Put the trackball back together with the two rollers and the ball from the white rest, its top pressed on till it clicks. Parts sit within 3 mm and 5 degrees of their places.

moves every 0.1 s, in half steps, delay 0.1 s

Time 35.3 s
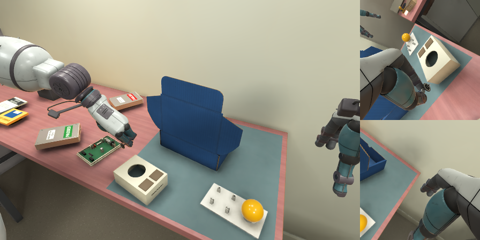C535 R583579329501600501534499594119t521486652i530630654m506630655e543480204 L453614383521592532418499557000t521457653i524428655m509445582e313537401

L398516553505500512500e419490466
L402520551505500509500e426494464
L416528544505500509500e438502469
L432532537504500508500t501495499i501505499e455506476
L457534524503500505500i501506499
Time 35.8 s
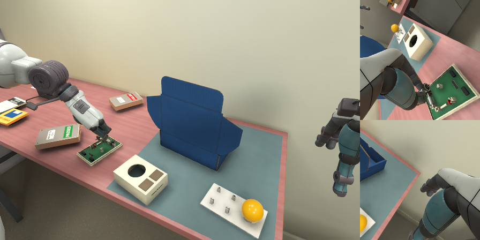C535 R583579329501600501534499594119t521486652i530630654m506630655e544480204 L428618396514592537418489557000t521457653i524428655m509445582e292535392

L476526513502500504500i501504499m500500501
L491514505m500500502
hold
L500500500
hold
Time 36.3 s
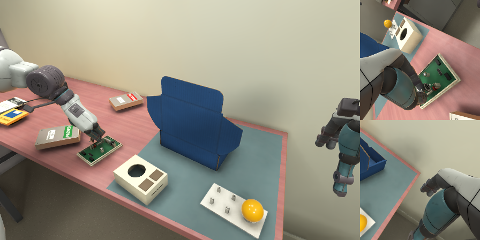C535 R583579329501600501534499594119t521486652i530630654m506630655e543480204 L421624400511592538419486557000t521456654i525428655m509445584e288537390

L500502500
L500508500
L502516501
L502520501
L500522500502498501500
L500520500
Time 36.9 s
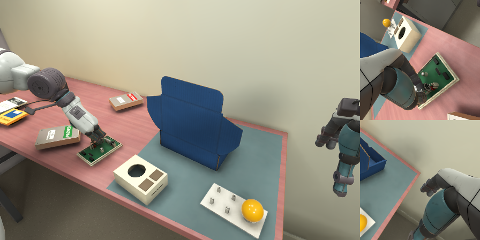C535 R583579329501600501534499594119t521486652i530630654m506630655e543480204 L421626400511592538419486557000t521456654i525428655m509445584e289538390

L501514498500500500500t501497499i500503499m500500501
L500506500t500499500i500501500
L500504500t499500500i500499500m500500499
Lt500501500m500500499
Li500499500
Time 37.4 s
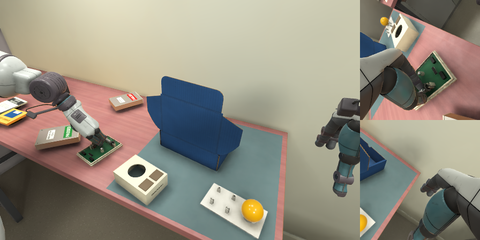C535 R583579329501600501534499594119t521486652i530630654m506630655e543480204 L421629400511592538419486556001t521457654i524427656m509445585e289540390

Lt500501500i500498500
Lt500503500i499496500
Lt500504500i499493500m500500503
Lt500503500
Li499495500
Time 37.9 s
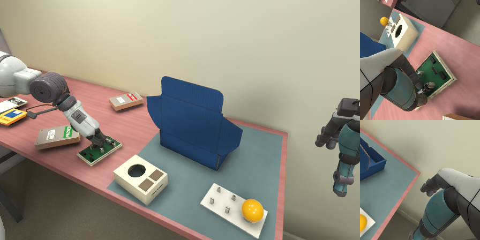C535 R583579329501600501534499594119t521486652i530630654m506630655e543480204 L421629400511592538419486556005t521461654i524424655m509445585e289540390

Lm500500503
hold
L500500500t501499500i500499500m500500503
L500490500m500500503
L501478498t500502500i499498500e500484500
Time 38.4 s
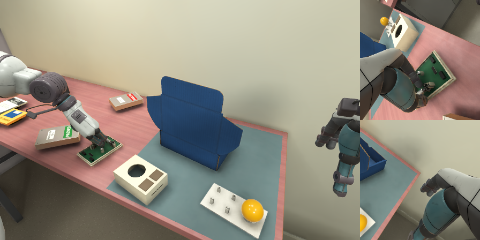C535 R583579329501600501534499594119t521486652i530630654m506630655e543480204 L421629400511592538419486556008t521462654i523420655m509445589e289540390

L507458498t500506500i500497500m500500502e502474501
L518442491497500500500t500509500i499494500m500500502
L541436477495498503500t500510500i499492500
L566440464493498502500t500511500i499490500
L585458454493498502500t500511500i499489500e584476539
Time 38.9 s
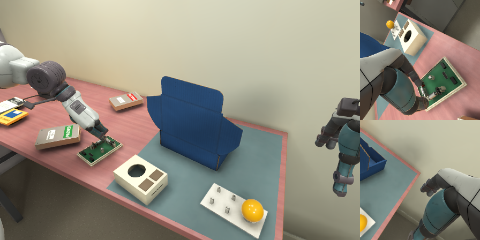C535 R583579329501600501534499594119t521486652i530630654m506630655e543480204 L425618398510592537418486556019t521470654i522414655m509446593e292534391

L594476451490498502500t500512500i499489500e596480541
L599486447490498502500t500511500i499489500e607488540
L599488447492496501500e607494535
L599492444492498501500t500504499e608500530
L597490446492498501500e607498525
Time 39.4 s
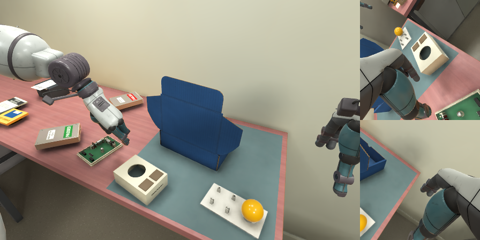C535 R583579329501600500534499594119t521486652i530630654m506630655e543480204 L449612385507595530417488555043t521486654i521398655m509446593e316530401

L597494446492498501500e610500519
L599494447492498501500e609500513
L600494446491498498500e609502508
L599494444491498498500e604506504
L597496446492498501500e605510499
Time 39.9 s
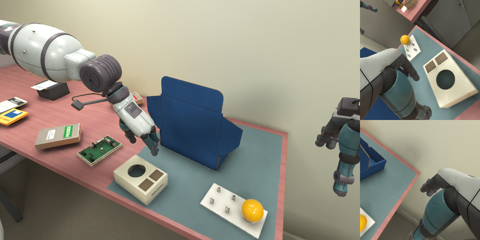C535 R583579329501600500534499594119t521486652i530630654m506630655e544479204 L474609370505597523416491554046t521487653i521397655m509446593e345529406

L598494449492498501500e607508493
L599496447492498501500e603510490
L599496447493498499500e602510484
L599496447493498499500e605512478
L599498450492498501500e596514476
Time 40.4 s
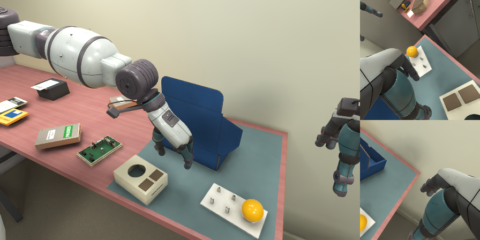C535 R583579329501600500534499594119t521486652i530630654m506630655e543479204 L499609356502599515415494553046t521487653i521397655m509446593e373531404

L599500450490498499500e598518470
L599500450491498498500e596518466
L598502449493498499500e595528462
L598504449493500499500e590564458
L598506449493500499500e585594451
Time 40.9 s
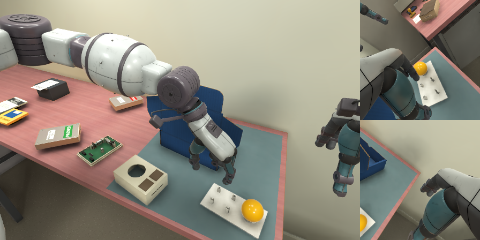C535 R583579329501600500534499594119t521486652i530630654m506630655e543479204 L525608342501600508415497552046t521487653i521397655m509446593e399536395

L595512452493498499500e582580446
L584516459493498499500
L568520466496498499500
L546522476
L527518486498498499500
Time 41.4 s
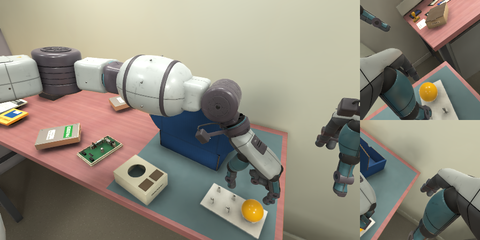C535 R583579329501600500534499594119t521486652i530630654m506630655e543479204 L548611330499600500414499551046t521487653i521397655m509446593e420552382

L511512496
hold
hold
L500500500
hold
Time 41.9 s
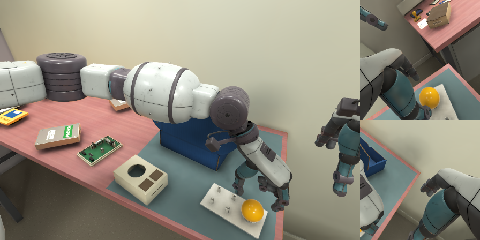C535 R583579329501600500534499594119t521486652i530630654m506630655e543479204 L551614328500600500414500551046t521487653i521397655m509446593e423554379

L500508500
L500518500501502498500
L499532502e498512499
L497540500t500498500e498518499
L498542499t500497500e497538495
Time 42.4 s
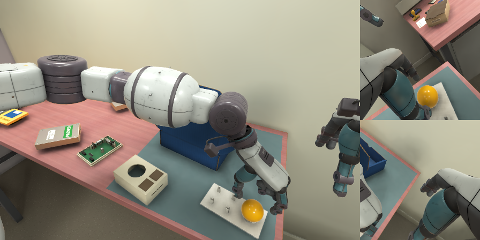C535 R583579329501600501534499594119t521486652i530630654m506630655e543479204 L551618328500600500414500551046t521487653i521397655m509446593e423556379

L501538498t501493500i501504500m500500498e496552489
L502528501t500497500i500502499m499500500e498540490
L500520500t500495500i500504499
L498512499t500496500i500505500m500500501
hold
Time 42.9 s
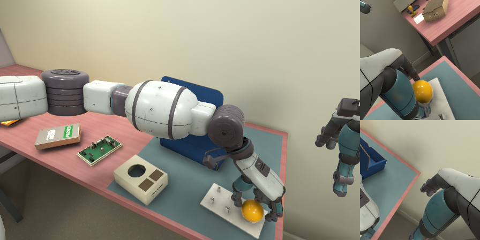C535 R583579329501600501534499594119t521486652i530630654m506630655e543480204 L551626328500600500414500551038t521482653i521400654m508446593e422565377

Lt500502500i500505500
Li500505500
Lt500501500i500501500
Lt501494500i501505500m500500499
L499498502t501488499i502510499m500501496
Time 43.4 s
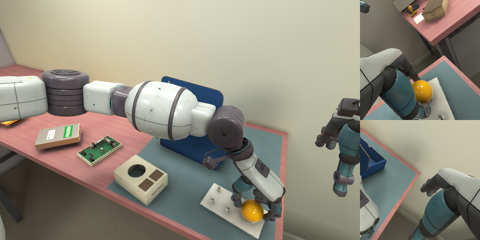C535 R583579329501600501534499594119t521486652i530630654m506630655e543480204 L551626327501600500414500551037t521482653i521405655m509446593e422565377

L499488502t501485498i502514498
L497474500m500500496
L485456506t500485498i501515497m500500496
L466444513i501515498m500500496
L437448525m500500496e445470547
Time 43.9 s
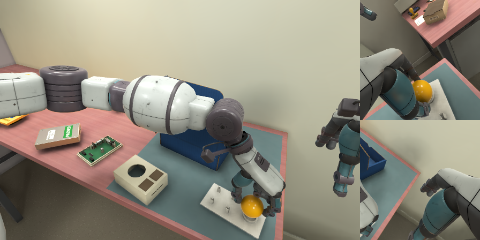C535 R584579329501600501534499594119t521486652i530630654m506630655e543480204 L549620328501600501414500551033t521480653i522407654m509446587e421563379

L413460532t501485498m500500496e424476556
L398474540e410486558
L393482541m500500496e400494554
L393488541e399494549
L394492539e396496543
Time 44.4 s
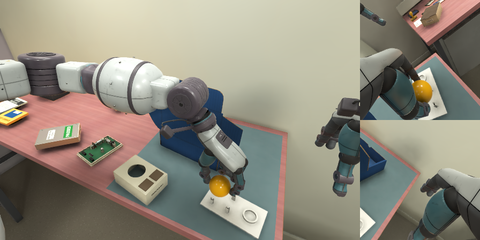C535 R583579329501600501534499594119t521486652i530630654m506630655e543480204 L526612337501600501414501551033t521480653i521407655m509446581e401558392

L393494541m500498498e395498538
L393496541e391496534
L393498543
L395498548
L398500553
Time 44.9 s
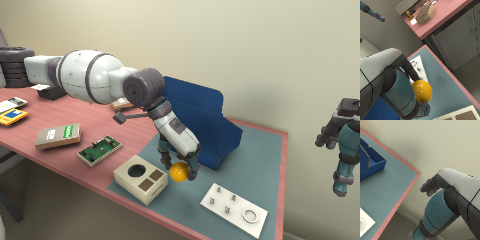C535 R583579329501600501534499594119t521486652i530630654m506630655e543480204 L499610348502600501414501551034t521480653i521407655m509444578e373557402

L400502557e393500509
L402502561e391494505
L404502565e392494501
L405502567e395496495
L405504567e398498490
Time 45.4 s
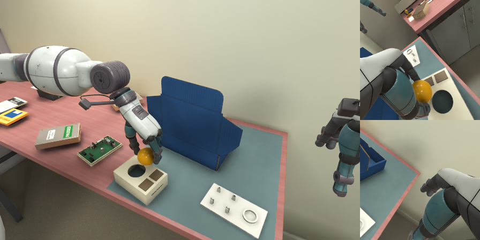C535 R583579329501600501534499594119t521486652i530630654m506630655e543480204 L473611364501600501414501551034t521480653i521407655m509444578e344557404

L407504568e398500485
L407508568e403500482
L407506568e409496478
L408508566e411496475
L408510566e417498472
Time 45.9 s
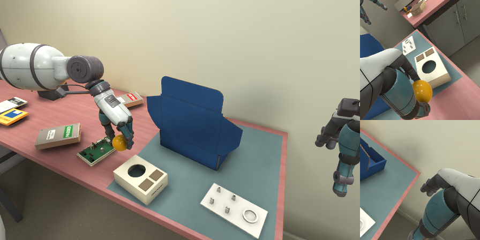C535 R583579329501600501534499594119t521486652i530630654m506630655e543480204 L449612381501600500414501551034t521480653i521407655m509444578e318557400

L412514565500498503500e422500471
L421522557e438502474
L436524545e451504477
L456522531e469504484
L473518519e482504490
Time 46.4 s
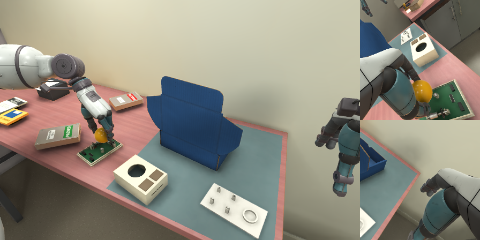C535 R583579329501600501534499594119t521486652i530630654m506630655e543480204 L429617395501600500414500551034t521480653i521407655m509444578e299557393

L488512508e497502497
hold
hold
hold
L503506500
